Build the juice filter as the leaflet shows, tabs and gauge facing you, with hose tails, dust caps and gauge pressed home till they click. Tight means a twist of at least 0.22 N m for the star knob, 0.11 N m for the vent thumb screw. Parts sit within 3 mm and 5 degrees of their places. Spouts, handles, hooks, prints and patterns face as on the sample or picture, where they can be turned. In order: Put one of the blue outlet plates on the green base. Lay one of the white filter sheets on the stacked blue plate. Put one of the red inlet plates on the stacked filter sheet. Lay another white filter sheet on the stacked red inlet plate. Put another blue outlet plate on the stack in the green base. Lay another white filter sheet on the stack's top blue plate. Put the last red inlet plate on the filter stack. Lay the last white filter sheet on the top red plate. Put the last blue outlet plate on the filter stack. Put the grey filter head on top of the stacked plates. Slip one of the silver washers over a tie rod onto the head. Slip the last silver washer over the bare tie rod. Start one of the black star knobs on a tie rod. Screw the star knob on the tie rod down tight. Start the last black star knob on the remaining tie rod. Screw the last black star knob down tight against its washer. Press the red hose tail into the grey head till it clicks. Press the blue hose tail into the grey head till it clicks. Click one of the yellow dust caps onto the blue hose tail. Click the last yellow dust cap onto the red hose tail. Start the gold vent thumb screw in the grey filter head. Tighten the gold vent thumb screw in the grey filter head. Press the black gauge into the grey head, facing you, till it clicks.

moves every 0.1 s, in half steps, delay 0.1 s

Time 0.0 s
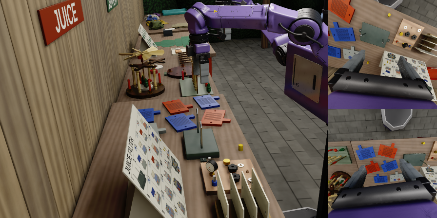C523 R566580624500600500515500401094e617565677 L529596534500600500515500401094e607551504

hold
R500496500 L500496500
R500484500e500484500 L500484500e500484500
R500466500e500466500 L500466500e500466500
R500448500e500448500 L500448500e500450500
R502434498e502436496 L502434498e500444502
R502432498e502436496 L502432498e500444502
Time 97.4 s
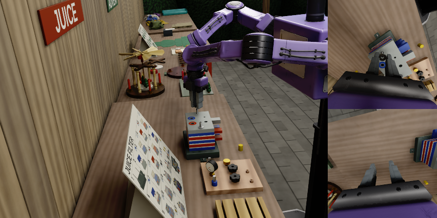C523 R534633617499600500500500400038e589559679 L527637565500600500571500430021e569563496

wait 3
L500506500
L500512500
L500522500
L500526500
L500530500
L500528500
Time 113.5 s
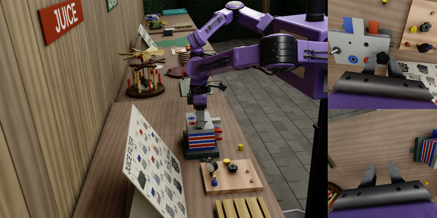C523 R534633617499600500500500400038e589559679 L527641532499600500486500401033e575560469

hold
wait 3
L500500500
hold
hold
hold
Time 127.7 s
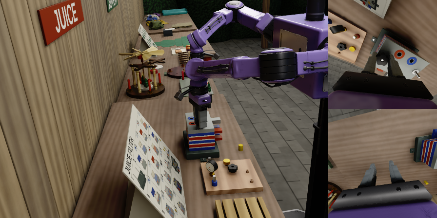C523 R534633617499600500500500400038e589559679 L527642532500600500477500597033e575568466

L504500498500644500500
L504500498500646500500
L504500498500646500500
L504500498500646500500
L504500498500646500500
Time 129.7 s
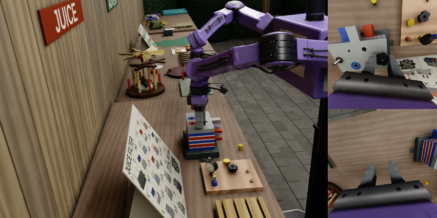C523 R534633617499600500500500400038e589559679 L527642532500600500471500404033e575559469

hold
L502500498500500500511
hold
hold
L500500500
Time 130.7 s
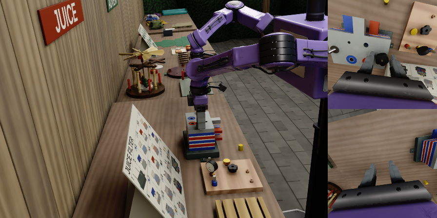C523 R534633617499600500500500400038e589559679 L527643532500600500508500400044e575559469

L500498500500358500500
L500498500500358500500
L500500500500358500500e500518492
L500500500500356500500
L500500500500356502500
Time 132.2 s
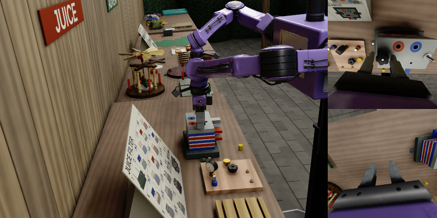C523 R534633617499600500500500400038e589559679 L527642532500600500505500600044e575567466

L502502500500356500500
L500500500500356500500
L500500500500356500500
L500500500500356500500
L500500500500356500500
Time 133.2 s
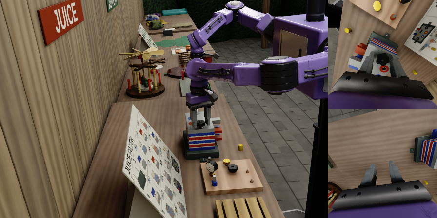C523 R534633617499600500500500400038e589559679 L527642532500600500404500470044e575574464

hold
hold
L500500500500498500460
L502500500500500500460
L502500500500500500463
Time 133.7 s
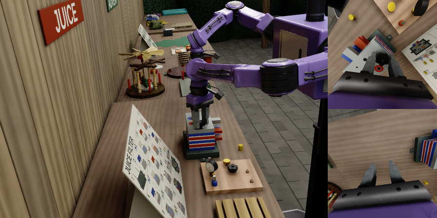C523 R534633617499600500500500400038e589559679 L527642532500600500420500440036e575575464

hold
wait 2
L502500500500546500500
L502500500500590500500
L502500500500626500500
L502500500500640500500
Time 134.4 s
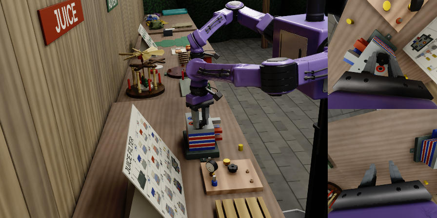C523 R534633617499600500500500400038e589559679 L527642532500600500410500456033e575574464

L502500500500644500500
L502500500500644500500
L502500500500644500500
L504500500500644500500
L504500500500646500500
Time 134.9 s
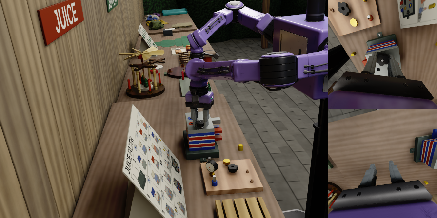C523 R534633617499600500500500400038e589559679 L527643532500600500414500550033e575570465

L504500500500646500500
L504500500500646500500
L504500500500646500500
L504500498500644500500
L504500498500644500500
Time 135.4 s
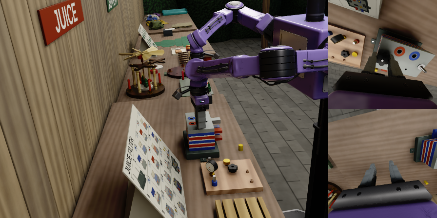C523 R534633617499600500500500400038e589559679 L527643532500600500497500600033e575566467

L504500498500644500500
L504500498500646500500
L504500498500646500500
L504500498500646500500
L504500498500646500500
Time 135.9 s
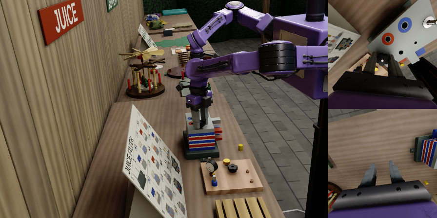C523 R534633617499600500500500400038e589559679 L527643533500600500583500556033e575563468

L504500498500644500500
L502500498500644500500
L502500498500644500500
L502500498500646500500
L502500498500646500500
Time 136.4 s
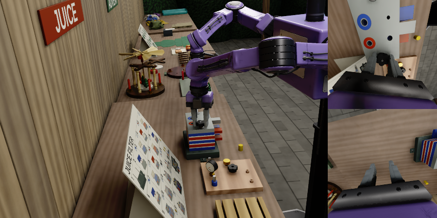C523 R534633617499600500500500400038e589559679 L527643533500600500591500460033e575561469

L502500498500646500500
L502500498500644500500
L502500498500644500500
L502500498500636500500
L502500498500598500500
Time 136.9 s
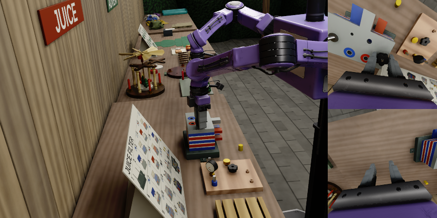C523 R534633617499600500500500400038e589559679 L527643532500600500514500401033e575559469

L502500498500556500500
hold
hold
hold
hold
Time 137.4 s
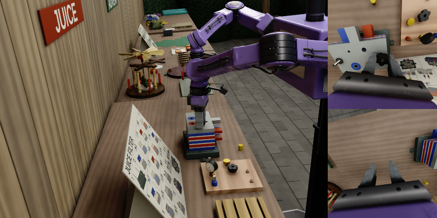C523 R534633617499600500500500400038e589559679 L527643532500600500470500405033e575559469

L502500498500498500511
hold
hold
hold
L500500502500476500500
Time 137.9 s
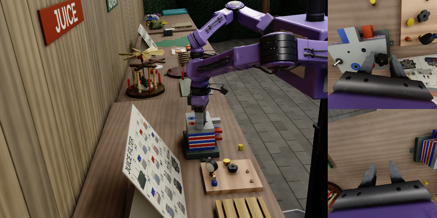C523 R534633617499600500500500400038e589559679 L527643532500600500470500405044e575559469

L500500502500434500500
L500500500500394500500
L500500500500368500500
L500500498500360500500
L500500500500358500500
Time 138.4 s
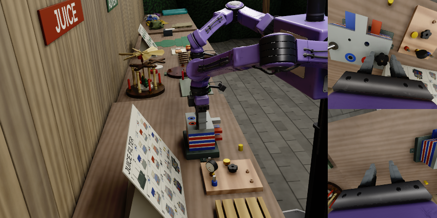C523 R534633617499600500500500400038e589559679 L527643532500600500517500401044e575560469

L500498500500356500500
L500498500500356500500e498518494
L500500500500356500500
L500500498500356500500
L500500500500356500500
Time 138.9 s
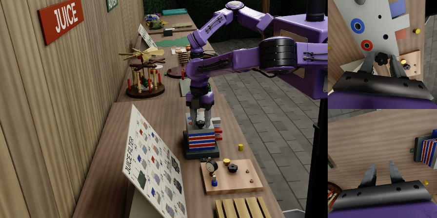C523 R534633617499600500500500400038e589559679 L527643532500600499592500462044e575562468

L500500500500356500500
L500500500500358500500
L500500500500358502500
L500500500500356502500
L502500500500356500500
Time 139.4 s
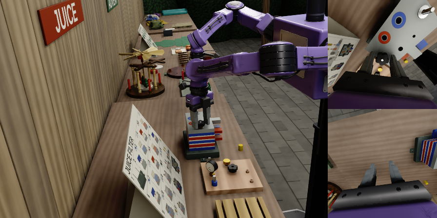C523 R534633617499600500500500400038e589559679 L527643532500600500582500558044e575565467

L500500500500356500500
L500500500500356500500
L500500500500356500500
L500500500500356500500
L502500500500356500500
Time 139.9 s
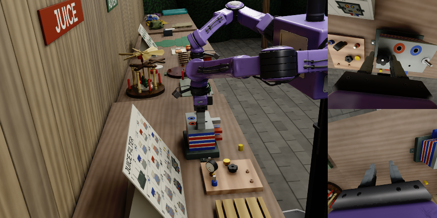C523 R534633617499600500500500400038e589559679 L527643532500600500494500600044e575567466

L500500500500358500500
L500500500500358500500
L500500500500356500500
L500498500500356500500
L500500500500356500500
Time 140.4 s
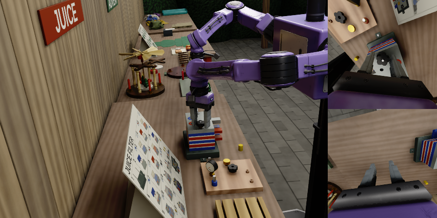C523 R534633617499600500500500400038e589559679 L527643532500600500413500548044e575571465

L500500500500356500500
L500500498500356500500
L500500498500380500500
L500500500500424500500
hold
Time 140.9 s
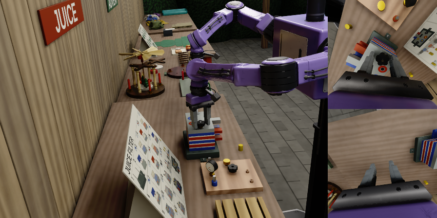C523 R534633617499600500500500400038e589559679 L527643532500600500411500453044e575575464

L502500500
L502500500500498500460
L500500500500500500460
L500500500500500500460
L502500500500500498490
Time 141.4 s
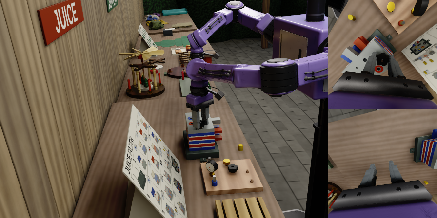C523 R534633617499600500500500400038e589559679 L527643532499600500420499440034e575575464

L502500500500500498490
L502500500500500498490
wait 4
L502500500502546498500
L502500500500590498500
L502500500500626498500
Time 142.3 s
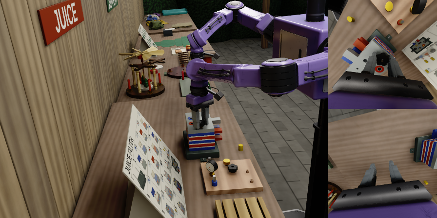C523 R534633617499600500500500400038e589559679 L527643532499600500417499444033e575575464

L502500500500638498500
L502500500500644498500
L504500500500646498500
L504500500500646498500
L504500500500644498500
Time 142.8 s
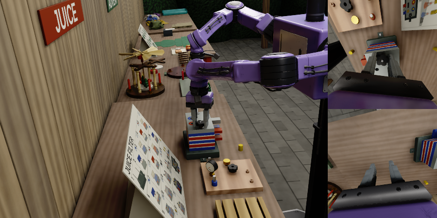C523 R534633617499600500500500400038e589559679 L527643532500600500410499543033e575571465

L504500500498644498500
L504500500498644500500
L504500500498646500500
L504500500498646500500
L506500498498646500500
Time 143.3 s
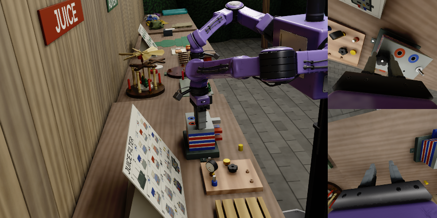C523 R534633617499600500500500400038e589559679 L527643532500600501489499599033e575567466

L504500498498644500500
L504500498498644500500
L504500498498644500500
L504500496498646500500
L504500496500646500500
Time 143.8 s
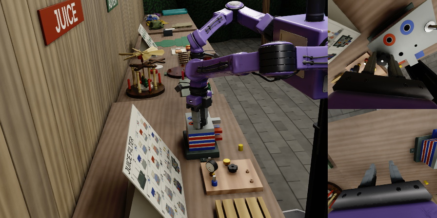C523 R534633617499600500500500400038e589559679 L527643533500600500578499562033e575564467

L504500496500646502500
L502500496500644502500
L502500496500644502500
L502500496500644502500
L502500496500646502500
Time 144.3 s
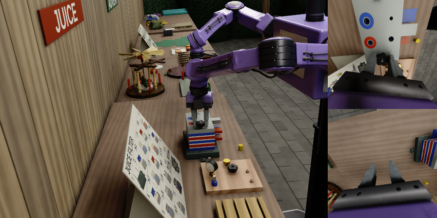C523 R534633617499600500500500400038e589559679 L527643533500600500597500476033e575562468

L502500496500642502500
L500500496500624502500
L500500498500598500500
L500500498500562500500
L500500498500534500500
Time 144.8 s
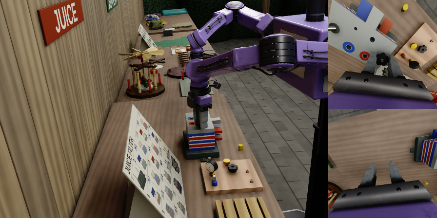C523 R534633617499600500500500400038e589559679 L527643532500600500536500407033e575560469

hold
L502500498
hold
hold
L502500498500502500511
hold
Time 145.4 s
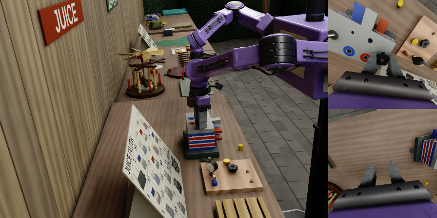C523 R534633617499600500500500400038e589559679 L527643532500600500528500404033e575560469

hold
hold
L500490500
L500476500
L502462496500498500500
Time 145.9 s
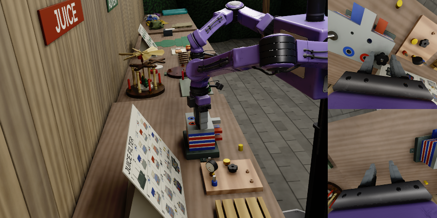C523 R534633617499600500500500400038e589559679 L527642532500600500527500404044e575560469

L504456492500496500500
L513462479500488500500
L524474463500476500500
L532490447500464500500
L539498436500456500500
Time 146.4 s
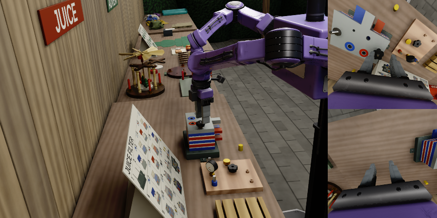C523 R534633617499600500500500400038e589559679 L530635529500600500535500406044e578556466

L541504430500454500500
L541510430500452500500
L539518434500452498503
L537528437500452498500
L534536441498452498500
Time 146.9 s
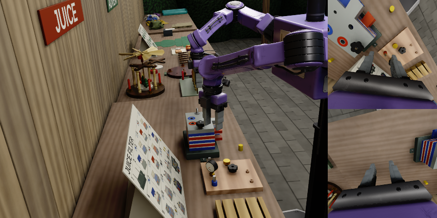C523 R534633617499600500500500400038e589559679 L537637515499600500563501423047e586555453

L532546445498452500500
L530554449500452500500
L530560451500452500500e528536461
L530562451500452500500
L530564451500452500500
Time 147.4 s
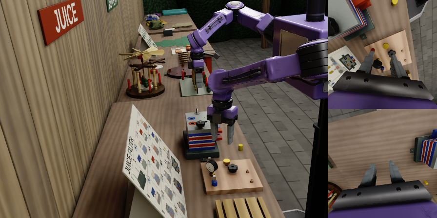C523 R534633617499600500500500400038e589559679 L544647504500600500586500448047e592560444

L528562453500454500500
L528560455500456500500
L524558463500462500503
L517556473500472500500
L509546484
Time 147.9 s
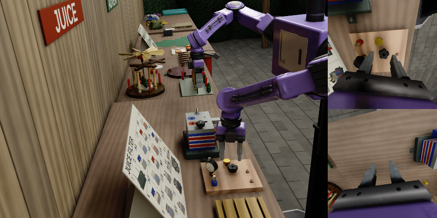C523 R534633617499600500500500400038e589559679 L549660495500600500597500477050e597567438

L504528492
hold
hold
L500500500
hold
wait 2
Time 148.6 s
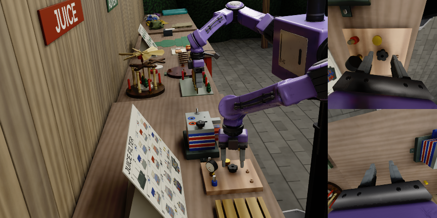C523 R534633617499600500500500400038e589559679 L550664493500600500598500481050e598569437

L500500500
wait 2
L500510500
L500518500
L500526500
L500526500
L502520500
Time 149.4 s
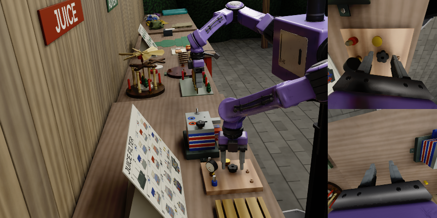C523 R534633617499600500500500400038e589559679 L550667493500600500598500482050e597570437

hold
L500504500
L500500500500500500460
L500500500500500500460
L500500500500500500460
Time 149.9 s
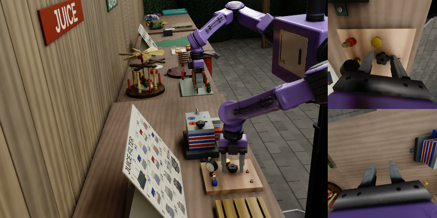C523 R534633617499600500500500400038e589559679 L550669493500600500598500481035e596572438

L500500500500500500490
L500500500500500500490
L500500500500500500490
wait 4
L500478502
L498456506500496500500
L493436524500484500500
L488432544500470498500
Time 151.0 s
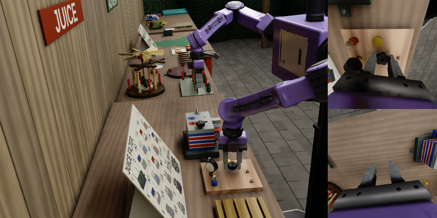C523 R534633617499600500500500400038e589559679 L550665494500600500598500483033e597570438

L481432561500460498500
L477434571500454498500
L475432575500450500500
L475432577500450500500
L477432577500450500500e460482546
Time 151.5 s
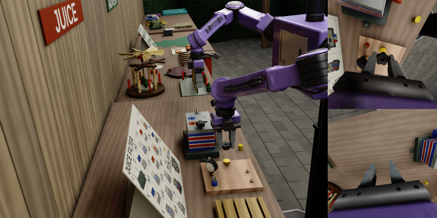C523 R534633617499600500500500400038e589559679 L546651507500600500599500512033e592565443

L475432579500450500500e462488544
L475436581500450500500e462488548
L475442581500448500500e462486554
L475448583500450500500
L472456587500450502500
